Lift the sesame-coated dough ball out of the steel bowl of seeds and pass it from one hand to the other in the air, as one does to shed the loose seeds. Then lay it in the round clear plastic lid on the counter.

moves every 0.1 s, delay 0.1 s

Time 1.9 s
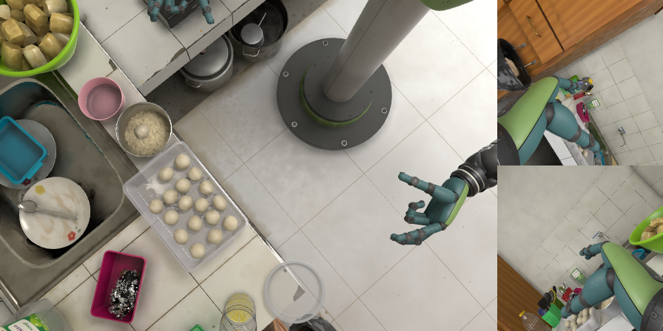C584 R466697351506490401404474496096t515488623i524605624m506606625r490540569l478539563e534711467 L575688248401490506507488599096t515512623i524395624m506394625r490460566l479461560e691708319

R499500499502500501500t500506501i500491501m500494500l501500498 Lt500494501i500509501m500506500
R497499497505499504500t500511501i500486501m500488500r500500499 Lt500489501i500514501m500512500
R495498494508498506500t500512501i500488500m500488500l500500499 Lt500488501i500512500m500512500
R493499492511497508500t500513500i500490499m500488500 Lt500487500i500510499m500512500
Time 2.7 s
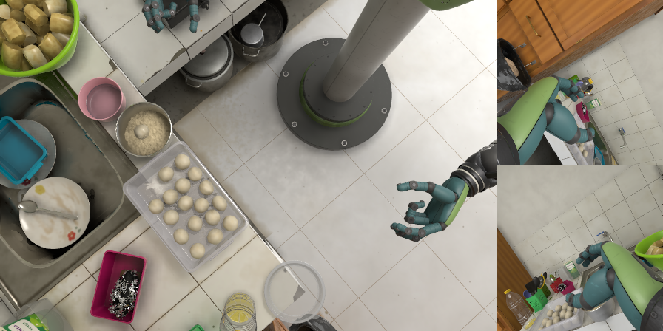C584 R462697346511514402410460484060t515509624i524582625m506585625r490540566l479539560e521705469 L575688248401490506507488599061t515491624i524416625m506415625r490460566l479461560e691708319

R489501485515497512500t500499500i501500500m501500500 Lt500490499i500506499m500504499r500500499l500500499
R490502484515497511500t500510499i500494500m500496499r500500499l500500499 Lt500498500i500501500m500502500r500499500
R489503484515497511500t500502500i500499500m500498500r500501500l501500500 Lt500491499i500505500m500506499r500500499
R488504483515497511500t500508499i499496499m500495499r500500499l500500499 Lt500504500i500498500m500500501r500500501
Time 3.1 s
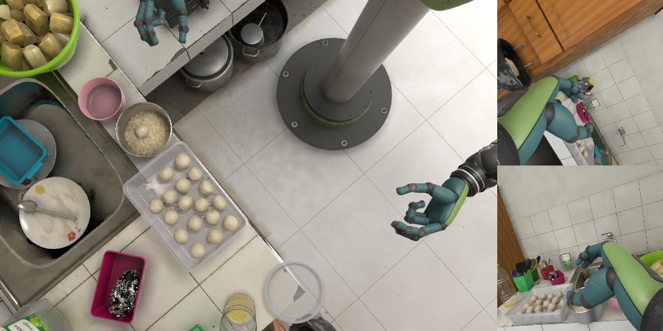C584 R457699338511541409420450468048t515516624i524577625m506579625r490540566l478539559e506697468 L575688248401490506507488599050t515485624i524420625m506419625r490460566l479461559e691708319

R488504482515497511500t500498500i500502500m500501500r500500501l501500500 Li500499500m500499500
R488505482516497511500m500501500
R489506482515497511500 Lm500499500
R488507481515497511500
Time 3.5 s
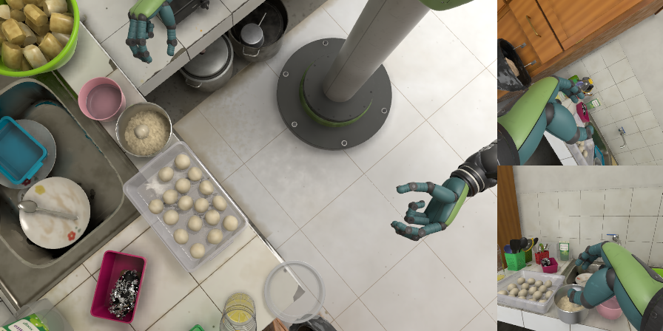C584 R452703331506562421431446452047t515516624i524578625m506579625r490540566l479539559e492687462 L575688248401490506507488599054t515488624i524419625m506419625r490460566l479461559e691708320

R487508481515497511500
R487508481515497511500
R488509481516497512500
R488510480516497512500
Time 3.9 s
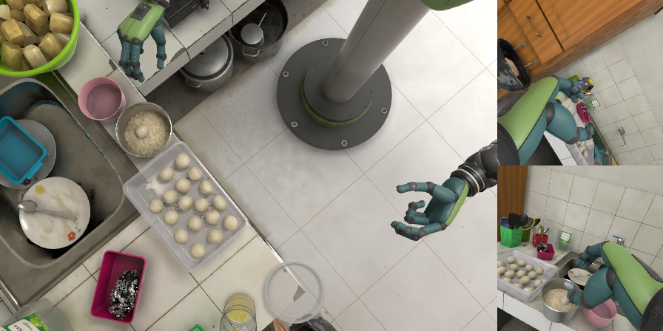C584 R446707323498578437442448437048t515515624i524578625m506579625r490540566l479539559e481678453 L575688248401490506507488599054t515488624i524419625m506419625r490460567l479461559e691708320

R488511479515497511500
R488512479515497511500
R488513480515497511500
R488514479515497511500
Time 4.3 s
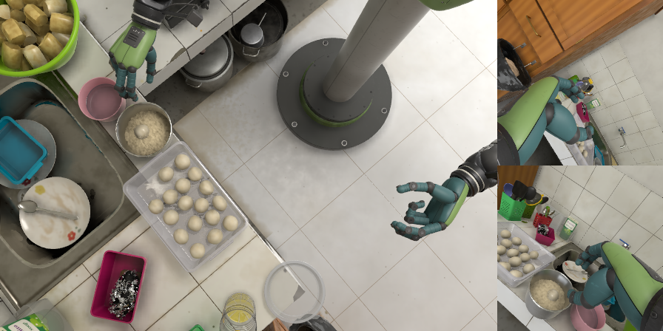C584 R440713315486589456454455423048t515515624i524578625m506579625r490540566l479539559e474677441 L575688248401490506507488599054t515488624i524419625m506419625r490460567l479461559e691708320

R489516480515497511500
R489518480515497511500
R489519481515497511500
R490521481515497512500
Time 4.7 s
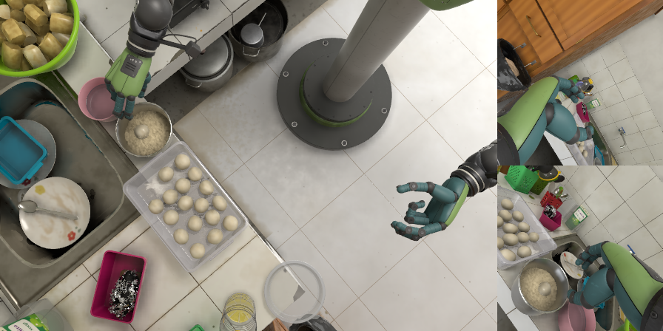C584 R435720307472593476465467412048t515515624i524578625m506579625r490540566l479539559e471678426 L575688248401490506507488599054t515488624i524419625m506419625r490460567l479461559e691708320

R491523484514497511500
R493524486513497510500
R495523489512498509500e502502475
R497521493510499508500
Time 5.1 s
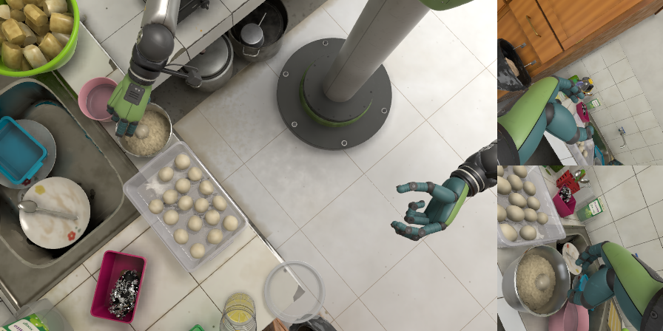C584 R430730301458591494473481405048t515515624i524578625m506579625r490540566l479539559e472681412 L575688248401490506507488599054t515488624i524419625m506419625r490460567l479461559e691708320

R498517496507499506500
R499514498505499504500
R500509499503499502500
hold
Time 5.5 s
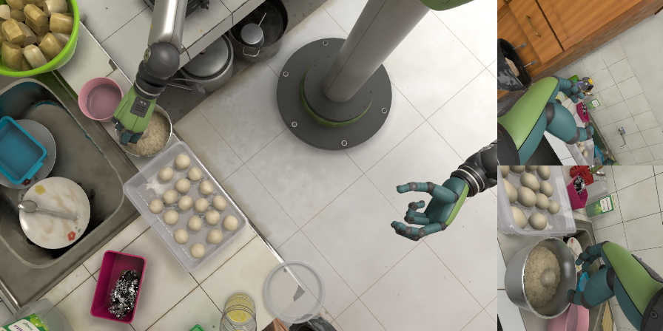C584 R429737300451587502476489404048t515515624i524578625m506579625r490540566l479539559e473682405 L575688248401490506507488599054t515488624i524419625m506419625r490460567l479461559e691708319

hold
R500501500
R501509500
R502517500
R502523500
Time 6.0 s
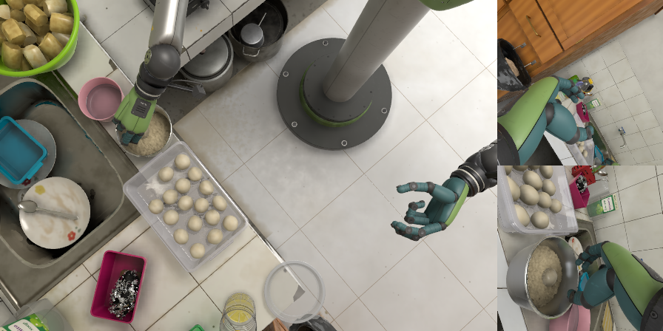C584 R430739300451587502476489403048t515515624i524578625m506579625r490540566l479539559e473683405 L575688248401490506507488599054t515488624i524419625m506419625r490460567l479461559e691708319

R501524500
R500523500
R500520500
R500516500
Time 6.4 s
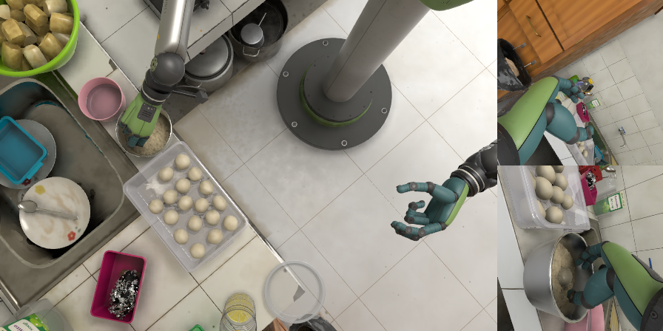C584 R430749300451587502476489403048t515515624i524578625m506579625r490540566l479539559e476687403 L575688248401490506507488599054t515488624i524419625m506419625r490460567l479461559e691708319

R500514501
R501512500
R500509500
R500505500
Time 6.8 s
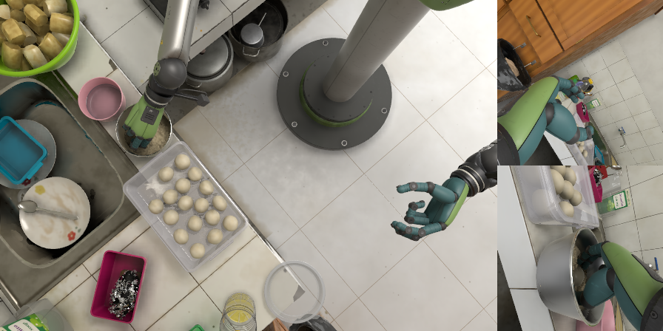C584 R430755300451587502476489403048t515515624i524578625m506579625r490540566l479539559e478690401 L575688248401490506507488599054t515488624i524419625m506419625r490460567l479461559e691708319

Rt500499501
Ri500501500
hold
hold
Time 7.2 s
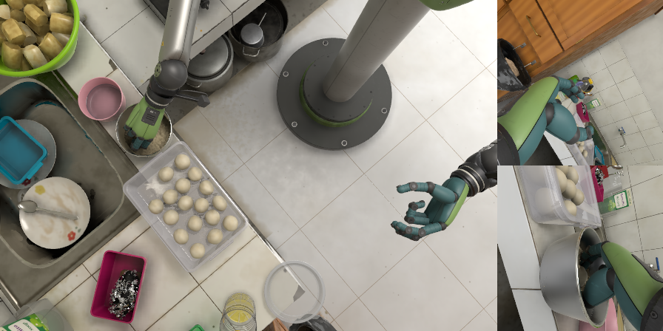C584 R430756300451587502476489403048t514515624i524578625m506579625r490540566l479539559e478690401 L575688248401490506507488599054t515488624i524419625m506419625r490460567l479461559e691708319

Rt501499500
Rt501503500i500497500m500498500
Rt501505500i500495500m500495500
hold
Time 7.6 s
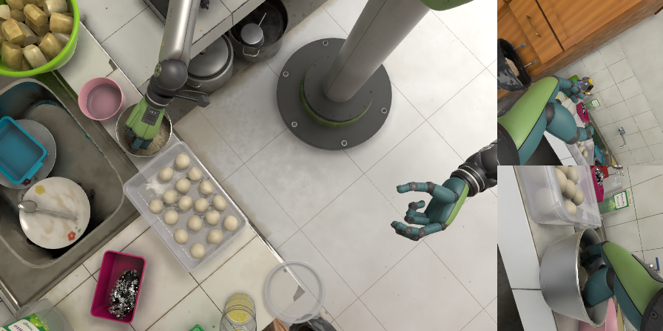C584 R430756300451587502476489403049t514515625i524579625m506579625r490540566l479539559e478690401 L575688248401490506507488599054t515488624i524419625m506419625r490460567l479461559e691708319

Rt501505500i500495500m500496500
Rt501501500i500498500m500499500
Rt501504499i500498500m500499500r500500498l500500499
Rt501504499i500498500m500498500r500500497l500500498
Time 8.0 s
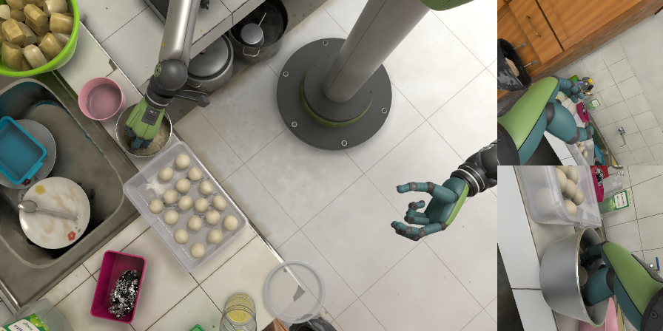C584 R430756300451587502476489403040t514520625i524575626m506574625r490540566l479539559e478690401 L575688248401490506507488599054t515488624i524419625m506419625r490460567l479461559e691708319

hold
Rr500501498l500501498
Ri500497500r500501498
hold
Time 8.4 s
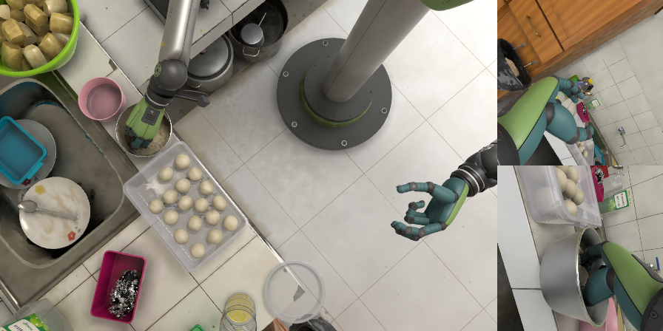C584 R430756300451587502476489403038t515522624i524575626m506574625r490540564l479539557e478690401 L575688248401490506507488599054t515488624i524419625m506419625r490460567l479461559e691708319

R500500500t501503500l500500499
Rr500500499
Rm500498500
Ri499496499
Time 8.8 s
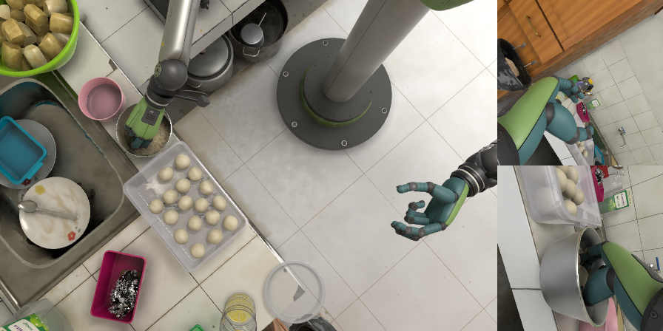C584 R430756300451587502476489403037t515522624i524575626m506574625r490541562l478540556e478690401 L575688248401490506507488599054t515488624i524419625m506419625r490460567l479461559e691708319

Rm500497499
hold
R500499500 L499500501
R500493500 L491500503501501498500
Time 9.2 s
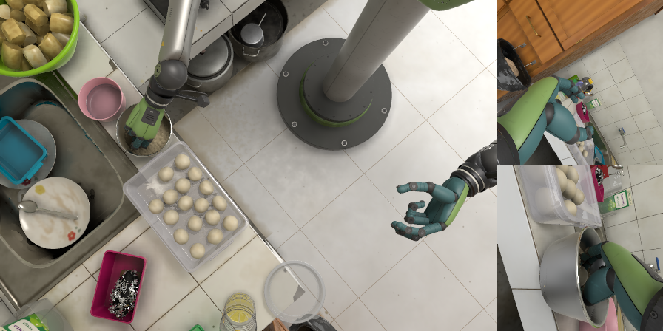C584 R430756300451587502476489403036t515523624i524574626m506573625r490541562l478540556e478690401 L575688248401490506507488599054t515488624i524419625m506419625r490460567l479461559e691708319

R500485501499500499500m500498500 L481499507503501495500
R501477501496501498500 L470499511505502492500
R502472501494502496500e492490513 L461500515505502491500
R504471501491503494500e492490516 L455501516505502490500
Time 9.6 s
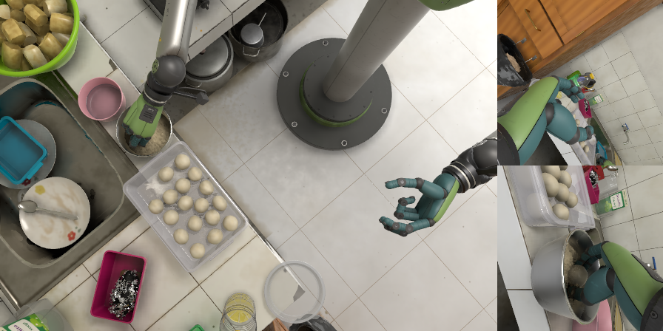C584 R430752300452588501476488404035t515523624i524573625m506572625r490541562l478540556e477689403 L570689250400495507508485599054t515488624i524419625m506419625r490460567l479461559e683714319

R504471502489503492500t500503500 L453502517505503490500
R505472503487503491500 L453502518505503491500
R505473503485504490500 L452503518505502491500e448511487
R505477503485504490500 L451503518505502491500
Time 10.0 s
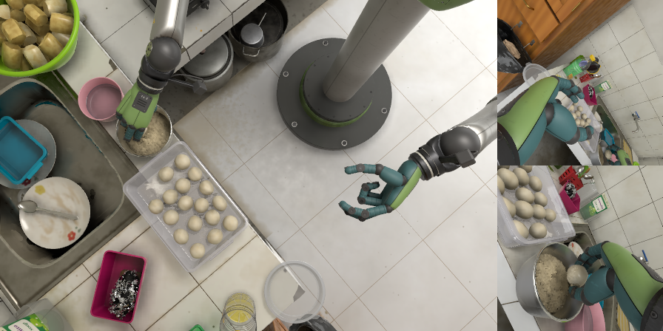C584 R432738300462592488469475408035t515523624i524573625m506572625r490541562l478540556e474685411 L547690258401509512509475596054t515488624i524419625m506419625r490460567l479461559e660724315

R505479502485504490500i500496500m500498500 L452504517504502492500
R504480502485504490500t500503499 L452504517504502492500
R504482503484504490500m500497499 L451504518504502492500e454496486
R504484503484504490500m500497499 L451505518504502493500e461490478
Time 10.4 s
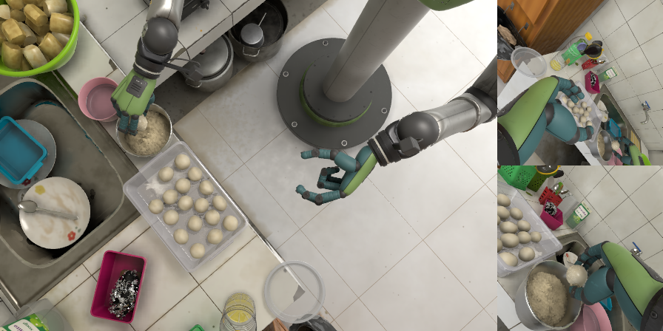C584 R435728300475592469459461418034t515523624i524573626m506572626r490541562l478540556e474686418 L526692266403520516508467594054t515488624i524419625m506419625r490460567l479461559e637726311

R504486502485504490500 L453506518504502493500e466485472
R503486502485504490500 L452506518505502493500e466479467
R503488503485504490500 L452506517504502493500e466475466
R503489502485504490500 L452506517504502493500e465471468
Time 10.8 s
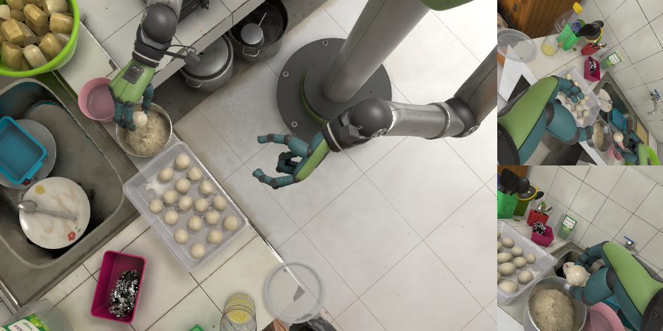C584 R437722301486585450447451431033t515524624i524572626m506571625r490541562l478540556e477690424 L505694274407529520507460591054t515488624i524419625m506419625r490460567l479461559e621720300

R503490502485504490500t501503500 L452507518504502493500e463467470
R503491502485504490500 L453508517504502493500e461467477
R503492502484504490500 L453507517504502493500e457472492
R502493501485504490500 L452507517504502493500e454478507
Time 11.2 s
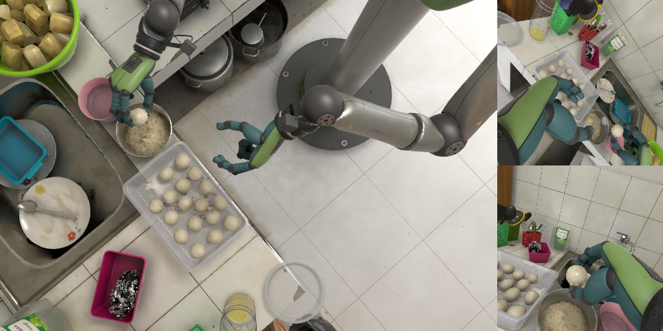C584 R438717301494574433435446446033t515524624i524572626m506571625r490541562l478540556e482696428 L484698282410537525505454589054t515488624i524419625m506419625r490460567l479461559e605707288

R501494501486504491500t500502500 L453509517504502493500e454481515
R501495501488504492500r500500501l501500501 L456509517504502494500e458478514
R501497502490503493500m500499500 L460509516503502494500e464473507
R500498501492502495500r500500502 L468509512503501495500e471471503
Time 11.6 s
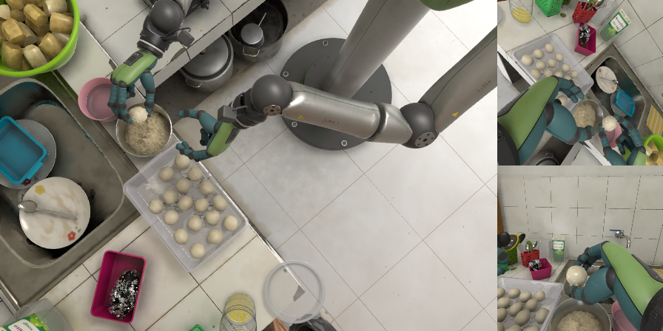C584 R439713301499559419425446462033t514523625i524572626m506571625r490541562l479540556e490705427 L464702290415544530503449586054t515488624i524419625m506419625r490460567l479461559e586697292

R500500500495501497500t501502500l500500501 L475508509503501496500e477475502
R500499500497501499500 L482507507502501497500e483481503
Rr500500501l500500501 L487505505501501498500e488486503
L494503502
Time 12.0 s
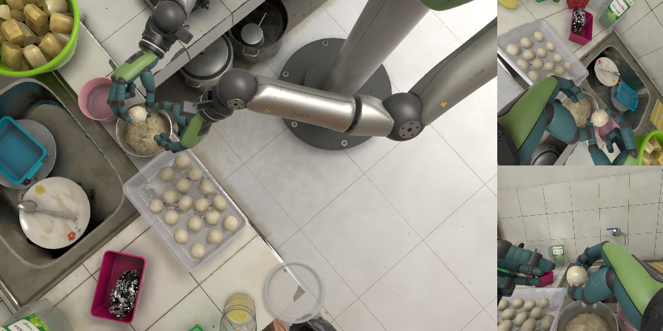C584 R439712301500552414421447468034t515523625i524572626m506571625r490541564l479540557e493708426 L452705294419548533501445584054t515488624i524419625m506419625r490460567l479461559e575686294

L499500500500500499500
hold
L500500500
Rl500499501
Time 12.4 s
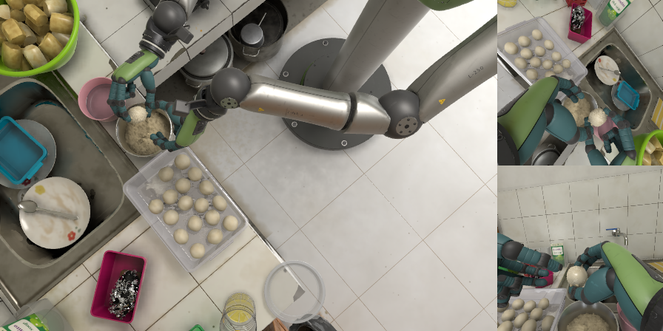C584 R439712301500551414421447468034t515523625i524572626m506571625r490540564l479540558e494709426 L451706295420549533501445583054t515488624i524419625m506419625r490460567l479461559e574684294

Rm500498500
hold
hold
hold
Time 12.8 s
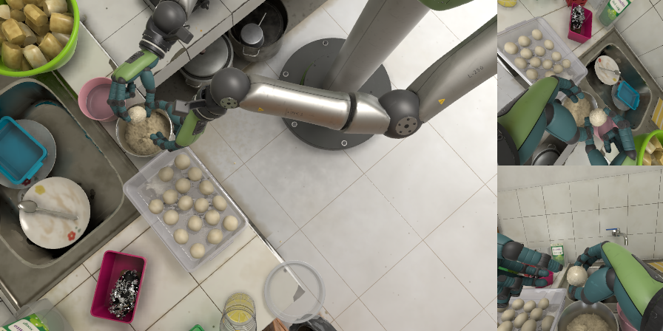C584 R439712301500551414421447468033t515523625i524572626m506571626r490540564l479539559e494709426 L451706295420549533501445583054t515488624i524419625m506419625r490460567l479461559e574684294

Rr500500501
hold
hold
hold
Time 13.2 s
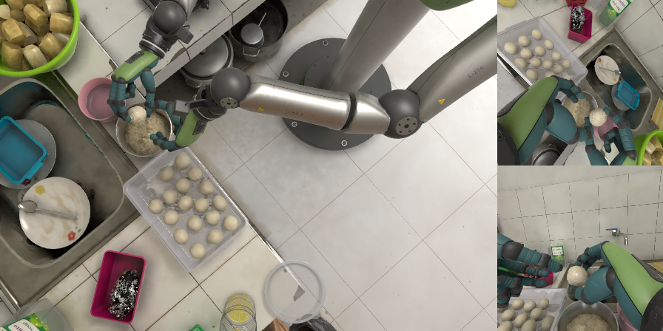C584 R439712301500551414421447468033t515523625i524572626m506571626r490540565l479539559e494709426 L451706295420549533501445583054t515488624i524419625m506419625r490460567l479461559e574684294

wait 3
L493502503e494493502
L485504507e488486504
L482505509e485482507
L483507508e485483509
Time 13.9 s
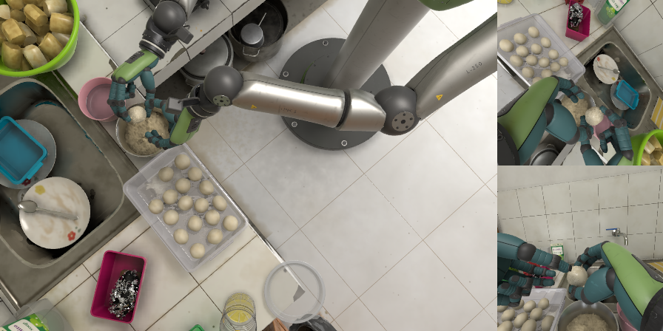C584 R439712301500551414421447468033t515524625i524572626m506571626r490540565l479539559e494709426 L448707296420549533501445583054t515488624i524419625m506419625r490460567l479461559e571681295

L485507506e486484509
L487506505e488486508
L490505504e490489508
L493504503e493493506
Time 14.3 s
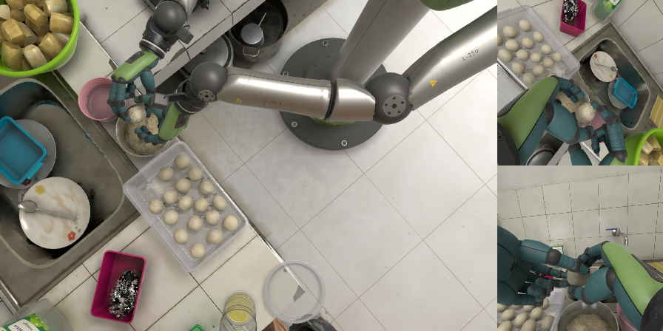C584 R439712301500551414421447468033t515524625i524572626m506571626r490540565l479539559e494709426 L441710299420549533501445583054t515488624i524419625m506419625r490460567l479461559e565675299

Le496496503
hold
hold
hold
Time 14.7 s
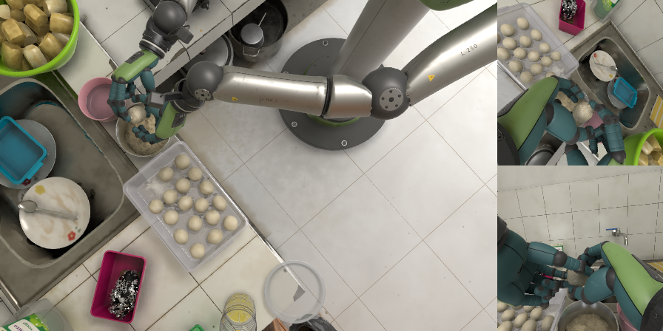C584 R439712301500551414421447468033t515524625i524572626m506571626r490540565l479539559e494709426 L439711300420549533501445583054t515488624i524419625m506419625r490460567l479461559e563673301

Lt500499500i500501500
Lt500493500i500506500m500506500
Lt500487500i500512500m500512500
Lm500512500
Lt500499500i500499500m500500499r500500499
Lt500501500i500501500m500502500
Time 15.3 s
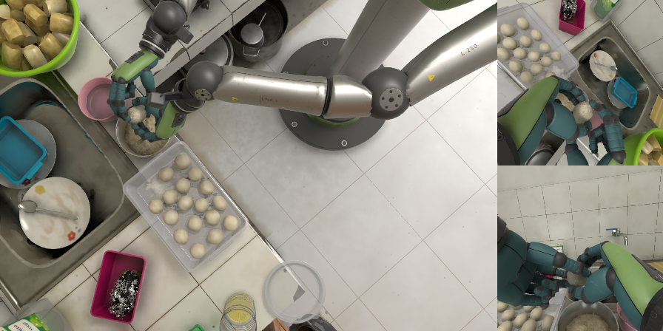C584 R439712301500551414421447468033t515524625i524572626m506571626r490540565l479539559e494709426 L439711300420549533501445583034t515478624i524429625m506428625r490460567l479461559e563673300

Lt500501500i500499500m500501500
Li500503500
Li500501500r500500499
Ll500500499
Li500501500
Lm500501500
hold
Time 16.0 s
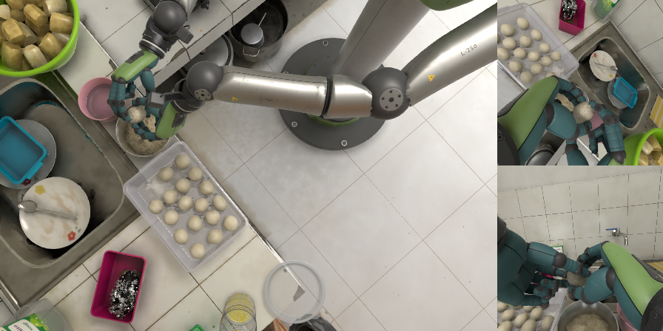C584 R439712301500551414421447468032t515524625i524572626m506571626r490540565l479539559e494709426 L439711300420549533501445583034t515479624i524430625m506430626r490459564l479461558e563673300

Lt500499500r500499499
hold
hold
Lm500501500
hold
Lt500499500i500501500
Lm500501499
hold
hold
Lm500501500
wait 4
Lt500499500
hold
hold
Lm500501500
Li500501500
hold
Lt500499500
Lm500501500
hold
hold
Lt500499500i500501500
Lm500501500
hold
Lm500502500
Lt500498500i500501500
hold
hold
Li500502500
hold
hold
Lm500502500
hold
Lt500498500r500500501
Lm500502499
hold
hold
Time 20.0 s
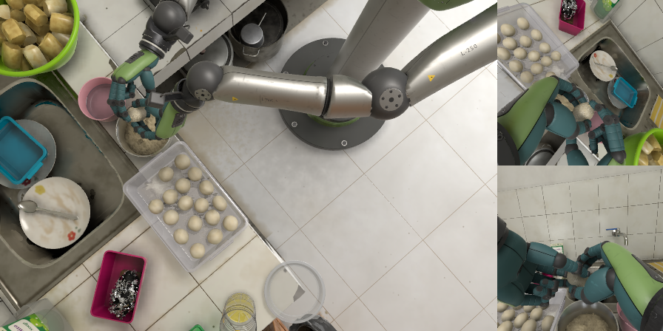C584 R439712301500551414421447468032t515524625i524572626m506571626r490540565l479539559e494709426 L439711300420549533501445583028t515476625i524433626m506433626r490459565l479461558e563673300

Li500502500
hold
hold
Lt500498500m500502500
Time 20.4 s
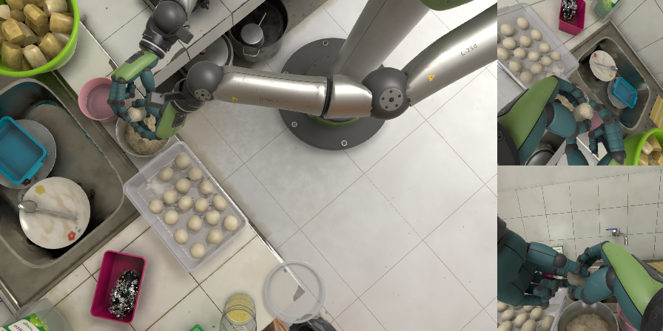C584 R439712301500551414421447468032t515524625i524572626m506571626r490540565l479539559e494709426 L439711300420549533501445583027t515476625i524433626m506433625r490459565l479461558e563673300

hold
hold
Lt500498499i500502499
Lm500502499
hold
Lt500498500
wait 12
Ri500498500
Rt500496500i500502500m500503500
Rt500492500i500506500m500507500r500500501l500500501
Rt500491499i500507499m500508499
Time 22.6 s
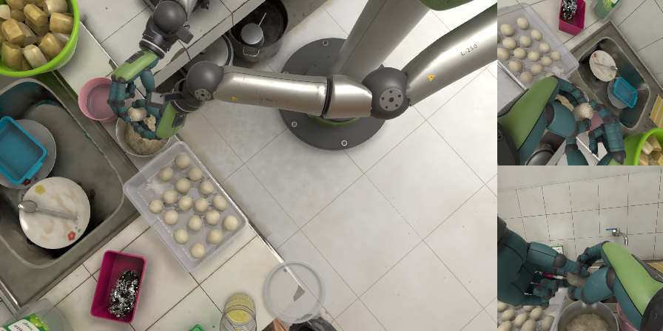C584 R439712301500551414421447468035t515522625i524573626m506572626r490540565l479539559e494709426 L439711300420549533501445583025t515475625i524435625m506435625r490459565l479461558e563673300

hold
R500500500
hold
hold
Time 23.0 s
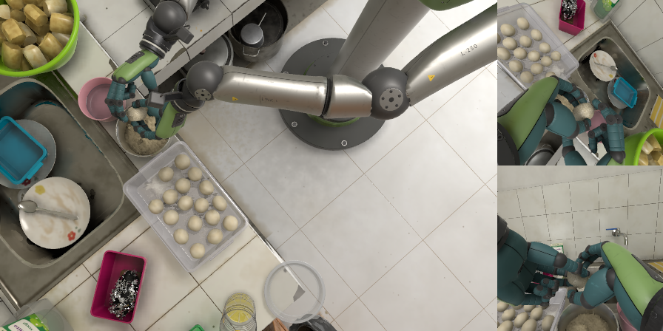C584 R439713301500551414421447468049t515515624i524579625m506579625r490540566l478539560e494709426 L439711300420549533501445583025t515475625i524435625m506435625r490459565l479461558e563673300

R499498505
R498494514
R496490526
R494487537
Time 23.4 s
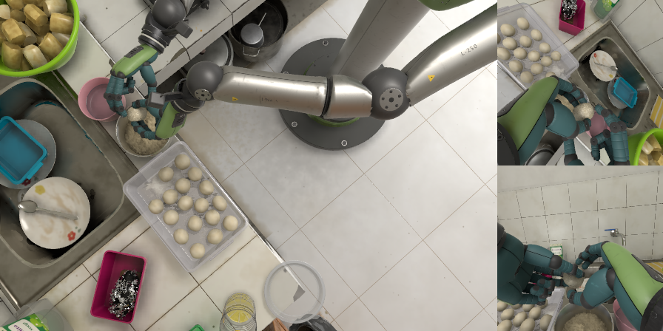C584 R439711305500551414421447468050t515515624i524579625m506579625r490540566l478539560e493708429 L439711300420549533501445583025t515474625i524435625m506435625r490459565l479461558e563673300

R495486544 L502499497
R496486548 L507498491499499500500e506496487
R497488547 L513498484497499500500
R498490541 L518498479496499499500
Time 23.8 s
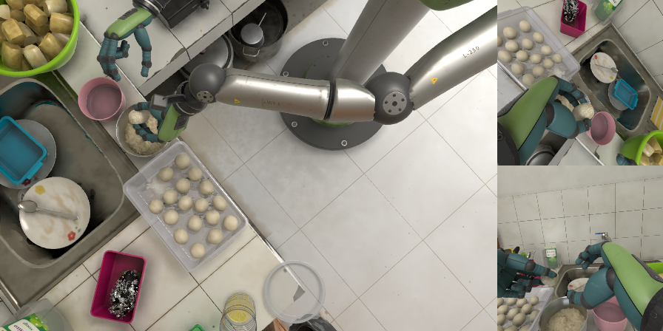C584 R436705325500551414421447468050t515515624i524579625m506579625r490540566l478539560e492700447 L441710297419550532500446584025t515474625i524435625m506435625r490459565l479461558e564672298

R499492535 L524499473495498499500
R500494529 L528500467494498499500
R500495521 L531502463494498499500
R500497515 L533503461493497498500e530502471
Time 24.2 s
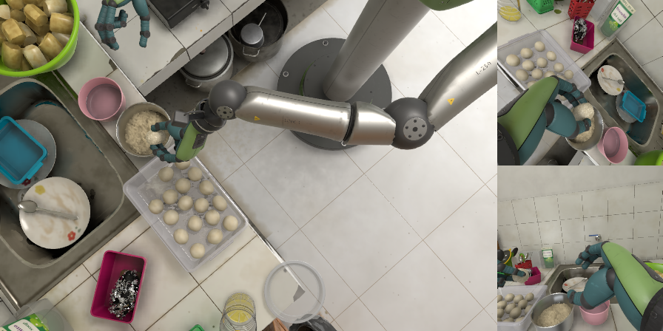C584 R436702339500551414421447468050t515515624i524579625m506579625r490540566l478539560e494690462 L452710284419553526497453588025t515474625i524435625m506435625r490459565l479461558e573674287

R500498510 L534504460493497498500e530500472
L534504459492497499500e531501475
L534506460492498499500e531502478
L533506461493498499500e531501480
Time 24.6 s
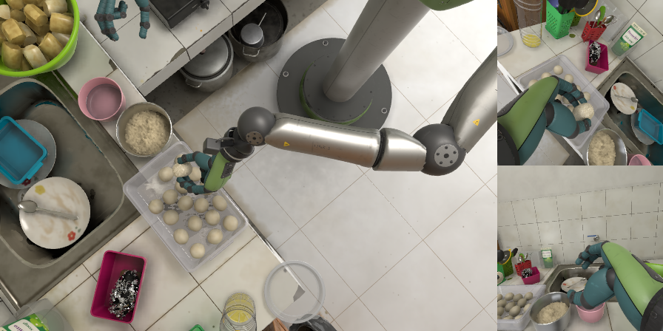C584 R436701343500551414421447468050t515515624i524579625m506579625r490540566l478539560e495687466 L467712267420557516492464593025t515474625i524435625m506435625r490459565l479461558e587675275

L533507460493497498500e530501482
L533508461492497498500e529501485
L533508461492497499500e530501486
L533509461492497499500e529502488
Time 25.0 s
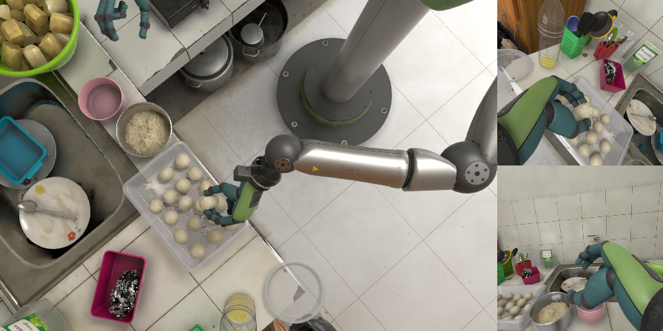C584 R436701343500551414421447468050t515515624i524579625m506579625r490540566l478539560e495687466 L481715249421560506488475596024t515474625i524435625m506435625r490459565l479461558e600676267

L533510461492498498500e528502490
L533511460492497498500e528501491
L533511461492497499500e526501493
L533512461492497499500e525502494
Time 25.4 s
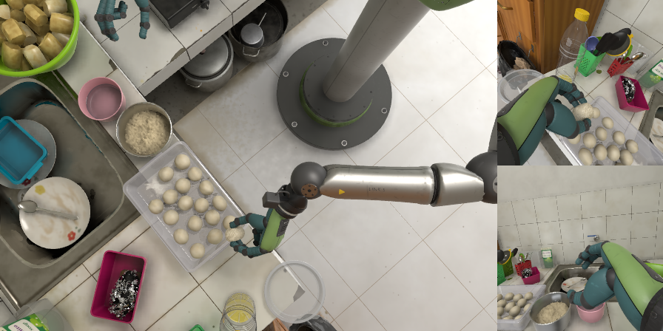C584 R436701342500551414421447468050t515515624i524579625m506579625r490540566l478539560e495687466 L496720231422562495483487598024t515474625i524435625m506435625r490459565l479461558e612676263

L533513461492497499500e523503496
L533515461492497498500e521504498
L532517462492497498500e518505499
L530518465492497499500e515507501
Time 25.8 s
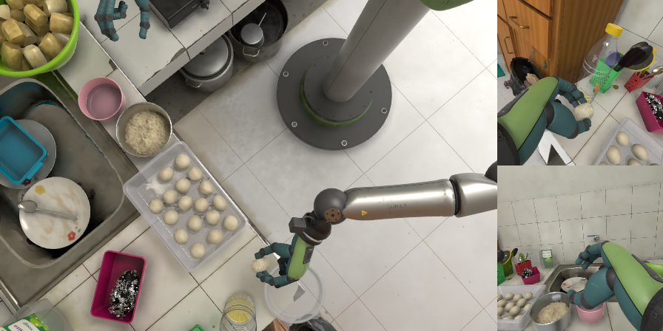C584 R436701342500551414421447468050t515515624i524579625m506579625r490540566l478539560e495687466 L510726214424563484479499598024t515474625i524435625m506435625r490459565l479461558e623677261

L527518467492497499500e511508502
L524519471492497499500e507509503
L519519478493497499500
L514519484495498499500
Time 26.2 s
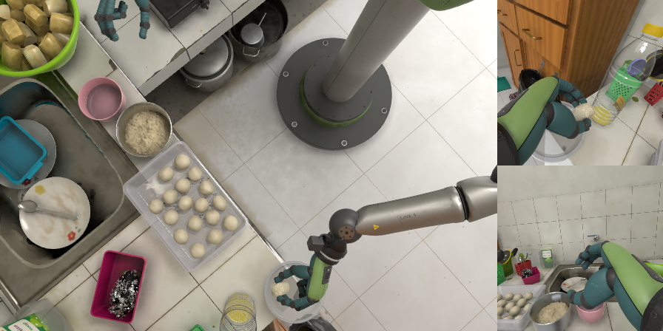C584 R436701342500551414421447468050t515515624i524579625m506579625r490540566l478539560e495687466 L522734200426562474475511596024t515474625i524435625m506435625r490459565l479461558e628680261

L508516490496499499500e499514507
L505514495e498515508
L502509498499499500500
L501504499
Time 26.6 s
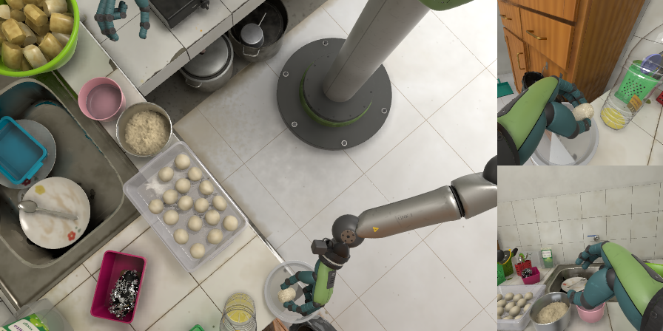C584 R436701342500551414421447468050t515515624i524579625m506579625r490540566l478539560e495687466 L525741196427561470474516595024t515474625i524435625m506435625r490459565l479461558e628686264

hold
L500500500
hold
L500504500
L499512500e496513508
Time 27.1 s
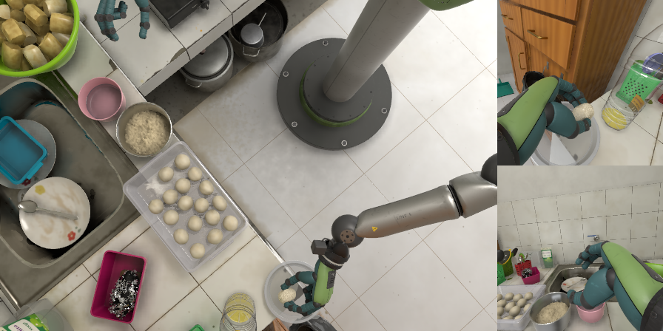C584 R436701342500551414421447468050t515515624i524579625m506579625r490540566l478539560e495687466 L525741196427561469473516595024t515474625i524435625m506435625r490459565l479461558e627687265

L499518501e494519513
L500520501e494519514
L500517500e493515512
L500516500e493512510
